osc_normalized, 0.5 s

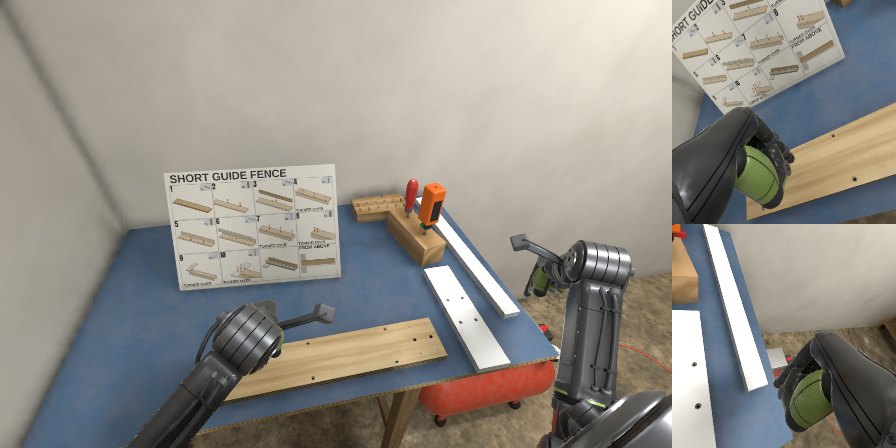R 298 -613 907, 7 7 -100, 53 -85 -2, 0, tips 21 44 80, 17 46 124, 6 44 74, -10 40 66, -22 38 60. L 433 -85 907, -1 -6 -100, -99 15 1, 0, tips 21 -44 80, 18 -47 124, 6 -44 75, -10 -40 67, -22 -38 60. Base. Camera 99 -43 1449, 69 -35 -63, -45 -89 0

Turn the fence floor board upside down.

[0.026, 0.426, 0.014, 0.176, -0.158, 0.478, 1.00, 0.000, 0.000, 0.000, 0.000, 0.000, 0.000, 0.000, 0.000, 0.000, 0.000, 0.000, 0.000, 0.000, 0.000, 0.000, 0.056, 0.479, 0.002, -0.275, 0.049, -0.078, 1.00, 0.000, 0.000, 0.000, 0.000, 0.000, 0.000, 0.000, 0.000, 0.000, 0.000, 0.000, 0.000, 0.000, 0.000, 0.000, 0.000, 0.000, 0.000]
